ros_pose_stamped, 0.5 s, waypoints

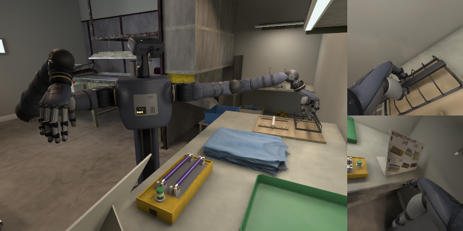R 555 -253 232, 0 0 -100, 100 0 0, 96, tips 15 -12 123, 21 106 124, 4 106 125, -13 107 122, -28 104 102. L 262 874 112, 0 0 -100, -59 -80 0, 11, tips 14 -33 124, 23 -59 126, 7 -60 125, -10 -40 59, -21 -40 54. Base. Camera 1162 -51 444, -94 18 -30, 19 98 -2
right_pose: {position: {x: 0.5553, y: -0.2532, z: 0.2324}, orientation: {x: 0.707, y: 0.707, z: 0.000, w: 0.000}}
right_gripper: {position: 0.0960}
right_thumb: {thumb_x: 0.0149, thumb_y: -0.0120, thumb_z: 0.1231}
right_index: {index_x: 0.0211, index_y: 0.1056, index_z: 0.1242}
right_middle: {middle_x: 0.0039, middle_y: 0.1063, middle_z: 0.1253}
right_ring: {ring_x: -0.0125, ring_y: 0.1067, ring_z: 0.1216}
right_little: {little_x: -0.0282, little_y: 0.1043, little_z: 0.1022}
left_pose: {position: {x: 0.2624, y: 0.8735, z: 0.1121}, orientation: {x: -0.950, y: 0.313, z: -0.002, w: 0.000}}
left_gripper: {position: 0.0107}
left_thumb: {thumb_x: 0.0142, thumb_y: -0.0334, thumb_z: 0.1242}
left_index: {index_x: 0.0234, index_y: -0.0586, index_z: 0.1257}
left_middle: {middle_x: 0.0066, middle_y: -0.0597, middle_z: 0.1249}
left_ring: {ring_x: -0.0096, ring_y: -0.0402, ring_z: 0.0595}
left_little: {little_x: -0.0211, little_y: -0.0396, little_z: 0.0537}
base: {forward: 0.0000, left: 0.0000, turn_left: 0.000}

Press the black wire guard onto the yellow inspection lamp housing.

right_pose: {position: {x: 0.5553, y: -0.2533, z: 0.2323}, orientation: {x: 0.707, y: 0.707, z: 0.000, w: 0.000}}
left_pose: {position: {x: 0.2642, y: 0.8715, z: 0.1202}, orientation: {x: -0.950, y: 0.313, z: -0.001, w: 0.000}}
left_gripper: {position: 0.0000}
left_thumb: {thumb_x: 0.0173, thumb_y: -0.0534, thumb_z: 0.1172}
left_index: {index_x: 0.0215, index_y: -0.0473, index_z: 0.1217}
left_middle: {middle_x: 0.0059, middle_y: -0.0508, middle_z: 0.1209}
left_ring: {ring_x: -0.0098, ring_y: -0.0419, ring_z: 0.0559}
left_little: {little_x: -0.0212, little_y: -0.0407, little_z: 0.0523}
